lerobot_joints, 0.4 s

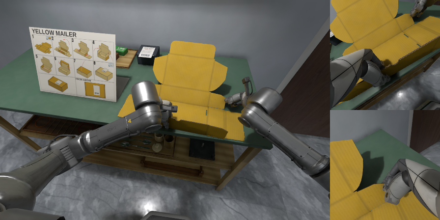R joints 27 44 -38 110 26 -65 118, 683 -208 16, 30 68 -67, 69 -64 -34, 0, tips 23 48 87, 19 52 135, 6 47 80, -11 43 71. L joints 33 27 -47 127 29 -99 65, 513 45 18, -22 -14 -97, -97 16 20, 0, tips 17 -40 134, 24 -53 135, 6 -53 133, -11 -52 130. Torso joints 628. Base. Camera 130 8 563, 64 8 -76, 12 -99 0
{"right_j1.pos": 26.9, "right_j2.pos": 43.9, "right_j3.pos": -37.8, "right_j4.pos": 110.3, "right_j5.pos": 25.8, "right_j6.pos": -65.3, "right_j7.pos": 118.2, "right_grip.pos": 0, "right_thumb_x.pos": 22.6, "right_thumb_y.pos": 48.4, "right_thumb_z.pos": 86.6, "right_index_x.pos": 18.5, "right_index_y.pos": 51.9, "right_index_z.pos": 134.6, "right_middle_x.pos": 6.3, "right_middle_y.pos": 47.5, "right_middle_z.pos": 80.1, "right_ring_x.pos": -11.2, "right_ring_y.pos": 43.1, "right_ring_z.pos": 71.3, "left_j1.pos": 32.7, "left_j2.pos": 27.4, "left_j3.pos": -47.2, "left_j4.pos": 126.7, "left_j5.pos": 28.7, "left_j6.pos": -98.7, "left_j7.pos": 65.3, "left_grip.pos": 0, "left_thumb_x.pos": 16.8, "left_thumb_y.pos": -39.8, "left_thumb_z.pos": 134.2, "left_index_x.pos": 24.2, "left_index_y.pos": -52.8, "left_index_z.pos": 135.1, "left_middle_x.pos": 5.6, "left_middle_y.pos": -53.4, "left_middle_z.pos": 132.5, "left_ring_x.pos": -11.1, "left_ring_y.pos": -52.5, "left_ring_z.pos": 129.8, "t1.pos": 627.8, "forward.pos": 0.0, "left.pos": 0.0, "turn_left.pos": 0.0}

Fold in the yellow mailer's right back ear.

{"right_j1.pos": 25.5, "right_j2.pos": 45.7, "right_j3.pos": -40.2, "right_j4.pos": 118.2, "right_j5.pos": 17.2, "right_j6.pos": -67.3, "right_j7.pos": 118.7, "right_grip.pos": 0, "right_thumb_x.pos": 22.6, "right_thumb_y.pos": 47.4, "right_thumb_z.pos": 86.6, "right_index_x.pos": 18.2, "right_index_y.pos": 51.4, "right_index_z.pos": 134.3, "right_middle_x.pos": 6.3, "right_middle_y.pos": 47.5, "right_middle_z.pos": 80.0, "right_ring_x.pos": -10.2, "right_ring_y.pos": 44.1, "right_ring_z.pos": 71.3, "left_j1.pos": 32.3, "left_j2.pos": 27.3, "left_j3.pos": -47.6, "left_j4.pos": 126.3, "left_j5.pos": 28.7, "left_j6.pos": -98.6, "left_j7.pos": 65.2, "left_grip.pos": 0, "left_thumb_x.pos": 21.8, "left_thumb_y.pos": -77.8, "left_thumb_z.pos": 114.2, "left_index_x.pos": 19.7, "left_index_y.pos": -32.2, "left_index_z.pos": 124.6, "left_middle_x.pos": 5.2, "left_middle_y.pos": -47.1, "left_middle_z.pos": 129.6, "left_ring_x.pos": -11.0, "left_ring_y.pos": -49.8, "left_ring_z.pos": 128.2, "t1.pos": 626.9, "forward.pos": 0.1, "left.pos": 0.0, "turn_left.pos": 0.0}
